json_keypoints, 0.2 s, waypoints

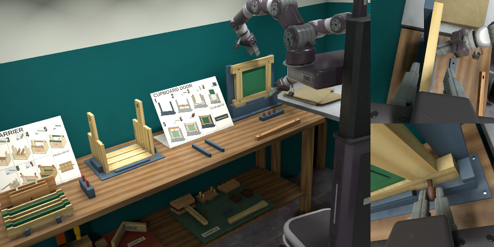R 614 -1 95, 63 41 -66, 24 -91 -34, 14. L 620 112 363, 15 -52 -84, -97 -26 -1, 42. Base. Camera -1279 1090 832, 89 -25 -38, -30 -95 -9
{"right": {"points": [538.6, -50.2, 174.5, 609.7, 14.8, 101.0, 617.8, -15.9, 89.6]}, "left": {"points": [602.8, 173.8, 464.3, 590.5, 103.9, 362.7, 650.1, 120.0, 363.3]}, "base": [0.0, 0.0, 0.000]}

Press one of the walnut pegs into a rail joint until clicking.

{"right": {"points": [540.3, -50.1, 174.4, 613.2, 8.5, 98.6, 618.0, -9.7, 91.8]}, "left": {"points": [602.8, 173.6, 464.4, 590.5, 103.7, 362.8, 650.1, 119.7, 363.3]}, "base": [0.0, -0.1, 0.000]}
